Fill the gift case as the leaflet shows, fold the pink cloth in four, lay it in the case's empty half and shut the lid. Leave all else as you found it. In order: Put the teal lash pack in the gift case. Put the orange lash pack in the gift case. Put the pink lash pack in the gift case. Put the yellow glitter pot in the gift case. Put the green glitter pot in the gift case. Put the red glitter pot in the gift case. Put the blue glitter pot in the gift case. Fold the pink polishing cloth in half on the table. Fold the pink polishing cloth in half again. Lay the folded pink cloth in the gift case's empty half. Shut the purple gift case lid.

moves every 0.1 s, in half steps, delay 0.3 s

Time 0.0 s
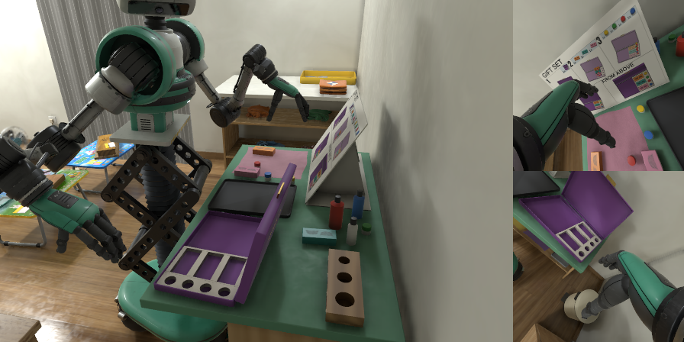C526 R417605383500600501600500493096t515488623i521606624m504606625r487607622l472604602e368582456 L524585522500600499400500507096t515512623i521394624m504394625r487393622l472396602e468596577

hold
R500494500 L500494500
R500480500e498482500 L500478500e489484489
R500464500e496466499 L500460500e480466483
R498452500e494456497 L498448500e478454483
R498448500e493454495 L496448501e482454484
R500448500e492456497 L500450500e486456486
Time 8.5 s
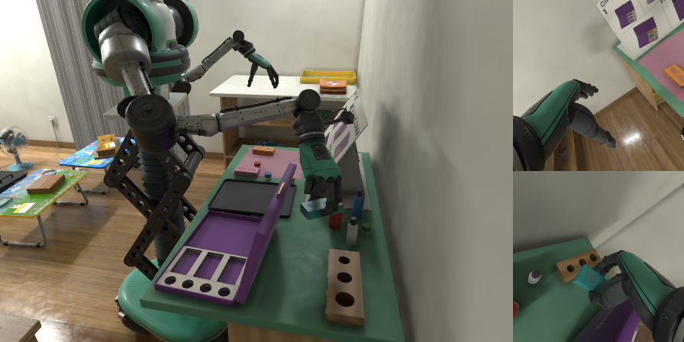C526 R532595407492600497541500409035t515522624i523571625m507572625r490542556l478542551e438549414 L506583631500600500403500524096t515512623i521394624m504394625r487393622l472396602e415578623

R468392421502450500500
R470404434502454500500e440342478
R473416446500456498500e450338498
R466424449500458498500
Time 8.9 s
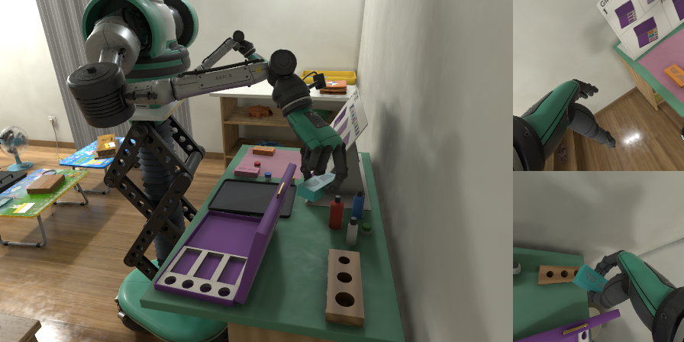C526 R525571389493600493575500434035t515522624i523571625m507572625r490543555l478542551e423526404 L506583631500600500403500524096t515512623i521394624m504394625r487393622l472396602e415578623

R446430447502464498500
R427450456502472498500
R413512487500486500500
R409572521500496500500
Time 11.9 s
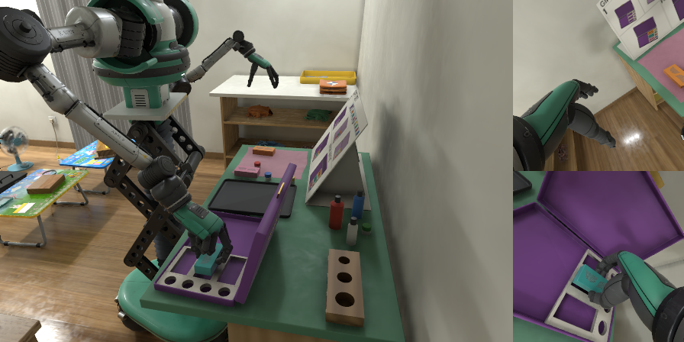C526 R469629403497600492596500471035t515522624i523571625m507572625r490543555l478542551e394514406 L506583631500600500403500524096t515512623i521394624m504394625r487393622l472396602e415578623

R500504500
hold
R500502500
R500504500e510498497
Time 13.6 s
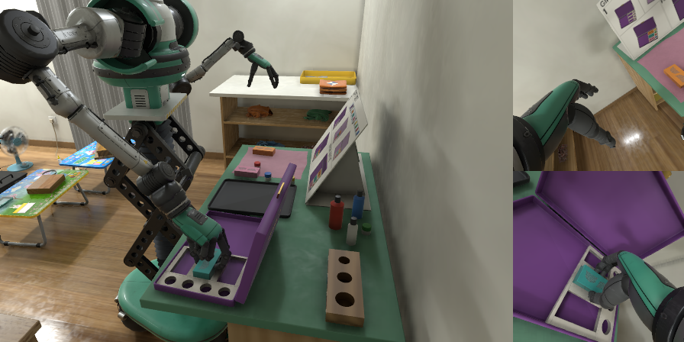C526 R469631403497600492596500471035t515521624i524571625m506571625r490543555l478542551e397515406 L506583631500600500403500524096t515512623i521394624m504394625r487393622l472396602e415578623

Rt500499500i500502500m500502500
Rt500499500i500503500m500502500
R500498500t500497500i500504500m500504500
R500492502t500491500i500511500m500509500r500498504l500499504
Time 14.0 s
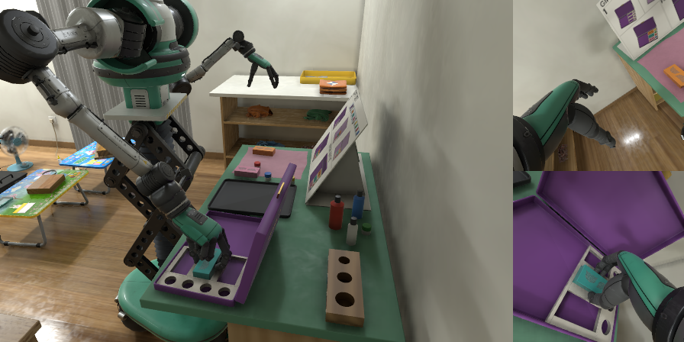C526 R469631403497600492596500471039t515519624i524573625m506573625r490543555l478542551e397515406 L506583631500600500403500524096t515512623i521394624m504394625r487393622l472396602e415578623

R501470506t500486500i500515500m500514500l500499503
R506450519t500483500i500517500m500516500r500498507l501498506
R517458559t500483500i500516500m500517500r500500504l500499503
R530482599502500498500t500483499i500515499m500517500r500500502l500500503
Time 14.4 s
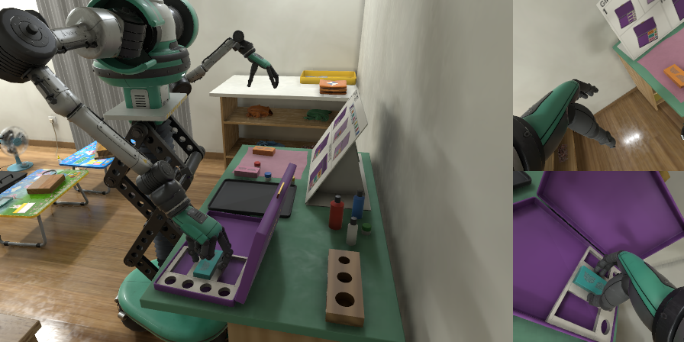C526 R469629403497600492596500471058t515510624i524584625m506583625r490541559l478541554e396513406 L506583631500600500403500524096t515512623i521394624m504394625r487393622l472396602e415578623

R537502620504500499500i500510499m500512500r500500502l500500502
R541512624506502499500
R543514624r500500502
R543512624504502499500r500500502l501500501
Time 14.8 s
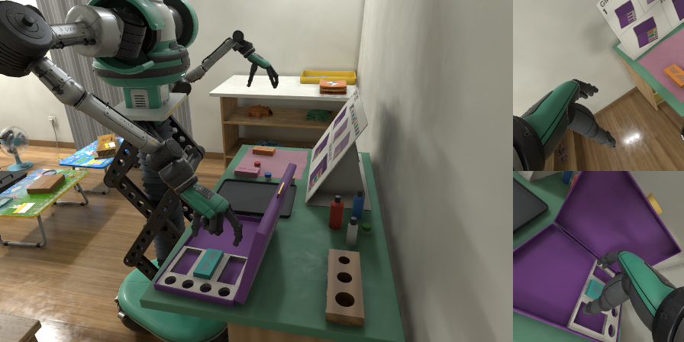C526 R474624422498600493596500471096t515490623i524605625m506604626r490541563l478540558e399514405 L506583631500600500403500524096t515512623i521394624m504394625r487393622l472396602e415578623

R544506625504502499500
R549500623504500499500
R553494620502500500500
R558486616e624544542
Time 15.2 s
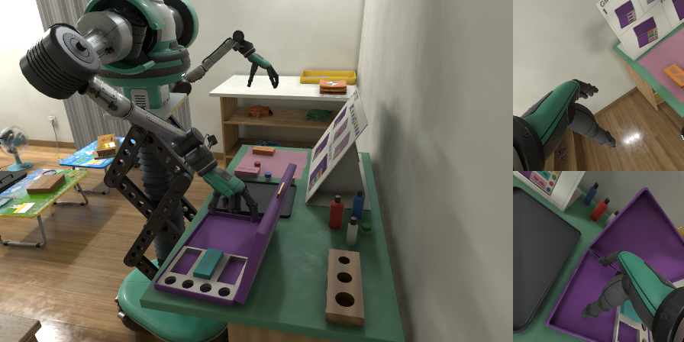C526 R484626449499600496595500469096t515488623i524606624m506606625r490541566l479539559e422524403 L506583631500600500403500524096t515512623i521394624m504394625r487393622l472396602e415578623

R562478615e622536554
R566472613e613530563
R562472615498498502500e605530574
R555472618e596526583
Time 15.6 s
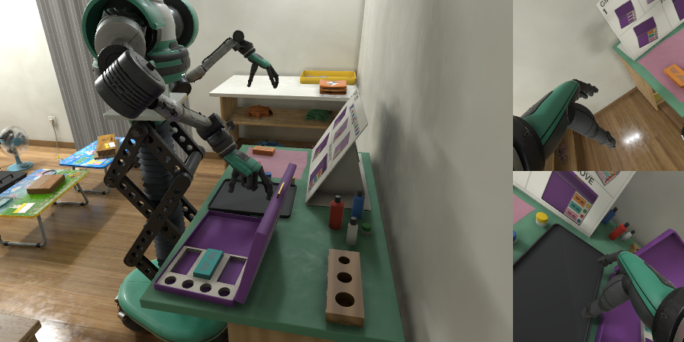C526 R496623474499600497595500469096t515488623i524606624m506606625r490541566l479539559e448534412 L506583631500600500403500524096t515512623i521394624m504394625r487393622l472396602e415578623

R545480623e587528594
R532486627e574532602
R518494629e561534609
R508500630502500498500e548534613
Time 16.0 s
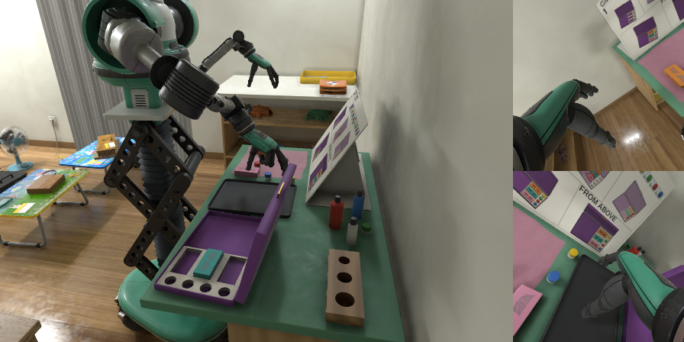C526 R508618500499600496595500469096t515488623i524606624m506606625r490541566l479539559e469540431 L506583631500600500403500524096t515512623i521394624m504394625r487393622l472396602e415578623

R499506631504500499500e536534615
R491512632e523534620
R487514631502502498500e511532622
R485514629502502498500e498526623
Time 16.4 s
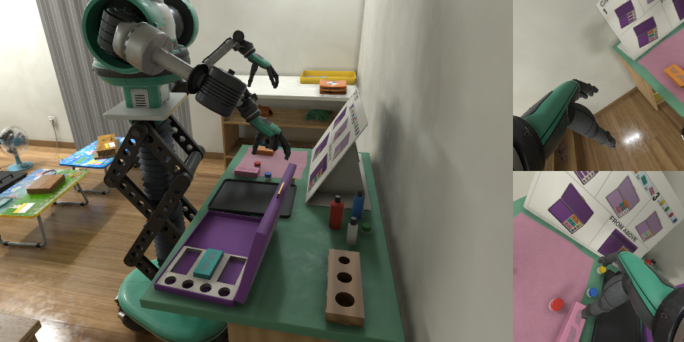C526 R510618528499600497595500469096t515488623i524606624m506606625r490541566l479539559e480548455 L506583631500600500403500524096t515512623i521394624m504394625r487393622l472396602e415578623

R486514627504500497500e479536616
R487516617e456552605
R489526585502500498500e449552580
R494530550e459536551
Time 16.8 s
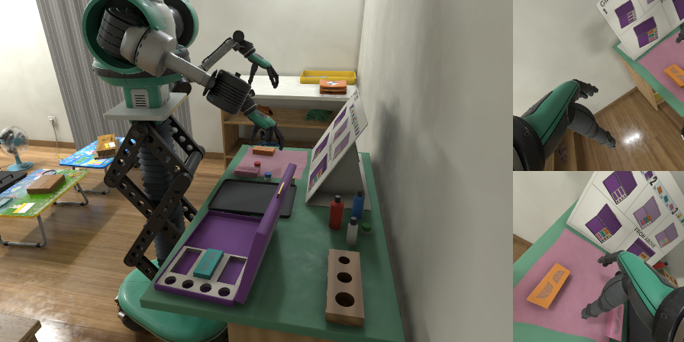C526 R507621557500600498595500468096t515488623i524605624m506606625r490541566l479539559e479555482 L506583631500600500403500524096t515512623i521394624m504394625r487393622l472396602e415578623

R499522522502500498500e477518521
hold
hold
hold
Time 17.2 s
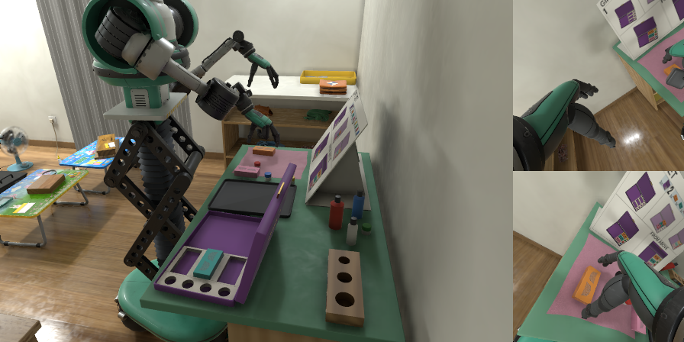C526 R505626570500600499595500468096t515488623i524605624m506606625r490541566l479539559e470562495 L506583631500600500403500524096t515512623i521394624m504394625r487393622l472396602e415578623

hold
hold
hold
hold
hold
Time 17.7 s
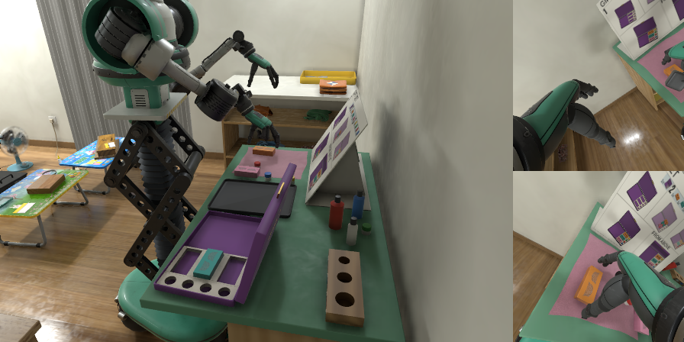C526 R505627570500600500595500468096t515488623i524605624m506606625r490541566l479539559e470563495 L506583631500600500403500524096t515512623i521394624m504394625r487393622l472396602e415578623

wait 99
R502520496500502500500t500508502i500497501m500497500e486514500
R507538495500504500500t500510502i500492501m500492500e475524505
R505534495i500489501m500488500e477522503
R500518498t500505500i500490500m500489500e484516500
R500508500t500503500i500497500m500495500
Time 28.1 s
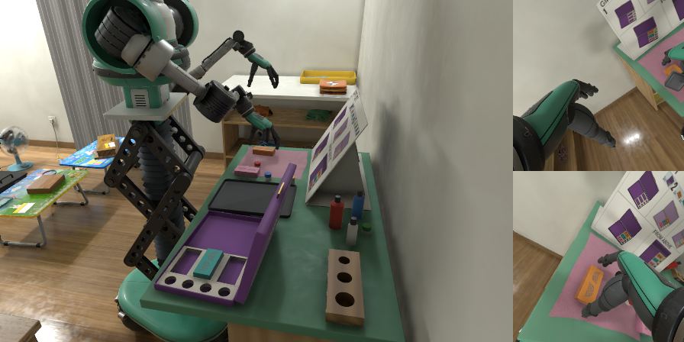C526 R506631569500600500594500467092t515494624i524601626m506602625r490541566l479539559e468565495 L506583631500600500403500524096t515512623i521394624m504394625r487393622l472396602e415578623

Rt500502501i500501500m500499500
R500500500t500510502i499498501m500497500r500500498l500500499
Rt500517502i499493501m500494500r500500497l500500497
Rt500518501i499492501m500492500r500500497
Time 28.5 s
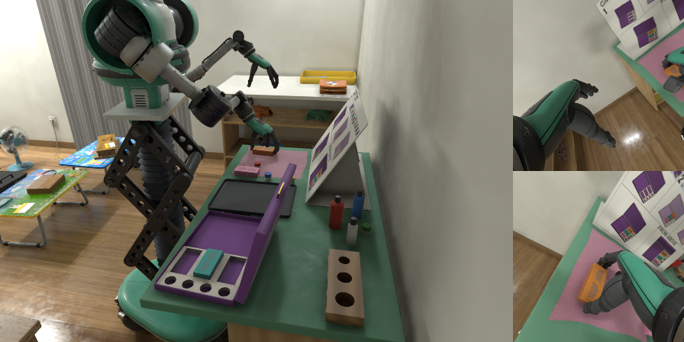C526 R506633569500600500594500467083t515496624i524595626m506594625r490541566l479539559e466567496 L506583631500600500403500524096t515512623i521394624m504394625r487393622l472396602e415578623

R500496498r500500497l501500497
R501472492t501516501r500500497e500502486
R505448480502498500500m500491500r500500497l501501498
R513448443502482500500i500492501r500500497l500500498
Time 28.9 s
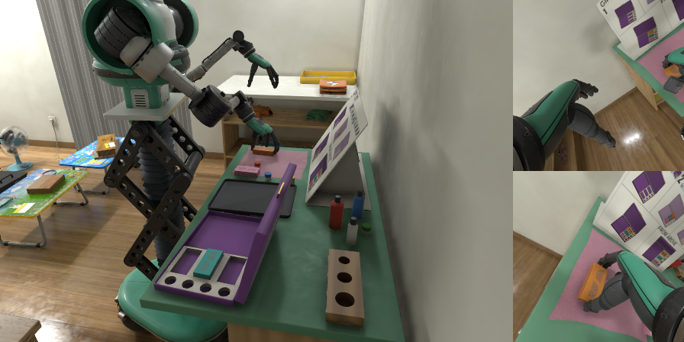C526 R506633569500600500594500467080t515499625i524594626m506595625r490541562l479540556e466567495 L506583631500600500403500524096t515512623i521394624m504394625r487393622l472396602e415578623

R523462402500464500500
R526478378500454500500r500501497l500500498e523476340
R525488370500450500500e509462334
R517494369500448500500e487452335
